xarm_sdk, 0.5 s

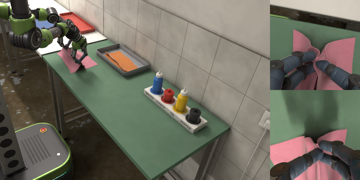R 402 -35 61, 0 0 -100, -100 9 0, 0, tips 0 4 140, 12 15 145, -12 13 145. L 409 183 58, -1 0 -100, 100 8 -1, 0, tips 0 10 143, 12 -7 143, -12 -2 147. Base. Camera -189 -1252 845, 53 61 -59, 79 -61 8
right.set_servo_cartesian([402.4, -35.5, 61.1, 179.8, -0.1, -95.3])
right.set_gripper_position(0)
right.move_thumb(0.0, 4.1, 139.7)
right.move_index(11.5, 14.8, 144.9)
right.move_middle(-11.5, 13.2, 144.8)
left.set_servo_cartesian([409.5, 183.1, 58.4, -179.6, 0.0, 94.4])
left.set_gripper_position(0)
left.move_thumb(0.0, 9.8, 142.8)
left.move_index(11.5, -7.1, 143.2)
left.move_middle(-11.5, -2.2, 146.7)
base.move(0.0, 0.0, 0.0)

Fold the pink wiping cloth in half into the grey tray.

right.set_servo_cartesian([410.4, -33.7, 38.3, 179.9, -0.1, -95.2])
right.move_thumb(0.0, 14.1, 133.7)
right.move_index(11.5, 2.7, 139.9)
right.move_middle(-11.5, 1.2, 139.8)
left.set_servo_cartesian([409.4, 183.3, 58.3, -179.7, 0.0, 94.4])
left.move_thumb(0.0, -6.1, 134.8)
left.move_index(11.5, 0.0, 140.2)
left.move_middle(-11.5, 16.1, 137.1)
base.move(0.0, 0.1, 0.0)
